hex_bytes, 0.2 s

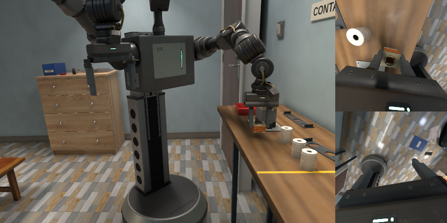R -158 96 630, 0 100 0, -78 0 -63, 110. L 326 285 789, 0 100 0, -98 0 17, 45. Base. Camera 1160, -1 27 96, 100 5 0

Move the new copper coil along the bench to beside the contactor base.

80080080080080080000080E7F88C27F87F9722AD2800800800
